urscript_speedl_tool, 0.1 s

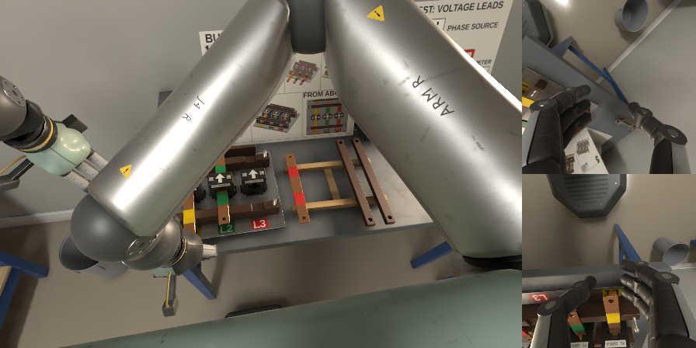R -148 542 154, -3 98 17, -99 -1 -15, 34, tips 0 -27 145, 23 25 147, 0 25 147, -23 25 147. L -339 418 304, -9 94 32, -74 -28 62, 54, tips 0 37 145, 23 -35 147, 0 -35 147, -23 -35 147. Base. Head -9 56. Camera 593, 0 83 56, 100 0 0

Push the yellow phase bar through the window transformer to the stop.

speedl(in_tool([0.021, -0.073, -0.001, 0.02, -0.06, 0.00]), a=5) # right
rq_move(186) # right
set_thumb([0.000, 0.000, 0.000]) # right
set_index([0.000, 0.000, 0.000]) # right
set_middle([0.000, 0.000, 0.000]) # right
set_ring([0.000, 0.000, 0.000]) # right
speedl(in_tool([0.000, 0.000, 0.000, 0.00, 0.00, 0.00]), a=5) # left
rq_move(145) # left
set_thumb([0.000, 0.000, 0.000]) # left
set_index([0.000, 0.000, 0.000]) # left
set_middle([0.000, 0.000, 0.000]) # left
set_ring([0.000, 0.000, 0.000]) # left
set_base([0.000, 0.000, 0.00])
set_head([0.00, 0.00])
